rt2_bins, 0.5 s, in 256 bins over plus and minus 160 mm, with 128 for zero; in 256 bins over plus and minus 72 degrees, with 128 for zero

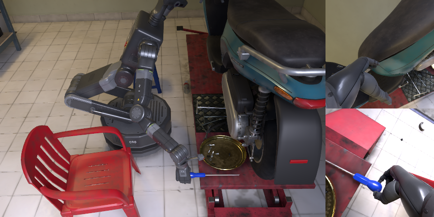R 360 -651 340, 19 60 -77, 1 -79 -61, 14, tips 15 26 124, 15 65 126, 7 45 63, -10 42 57, -22 41 51. L 504 -18 1048, 0 0 -100, -100 0 0, 96, tips 15 12 123, 21 -106 124, 4 -106 125, -13 -107 122, -28 -104 102. Camera 291 -1604 1585, -4 77 -63, 100 2 -4

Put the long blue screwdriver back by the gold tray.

0 130 131 130 101 127 128 255 128 129 128 127 127 127 128 128 128 128 129 127 128 129 128 128 128 128 128 128 128 0 128 128 128 128 128 128 128 128 128 128 128 128 128 128 128
